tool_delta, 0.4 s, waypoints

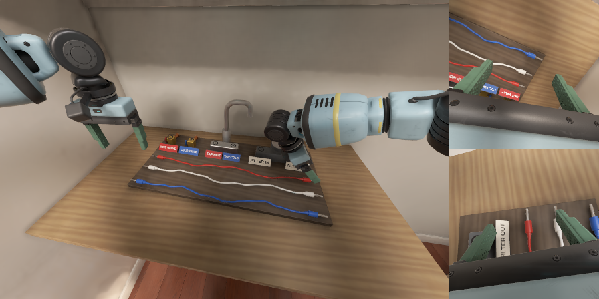R 295 387 349, 67 74 -9, -12 -1 -99, 98. L -271 255 313, -3 100 -2, -100 -3 2, 98. Base. Head -3 41. Camera 481, 0 66 75, 100 0 0

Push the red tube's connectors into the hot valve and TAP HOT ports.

R496499501500502500487 L459498527488509530487 B500500500
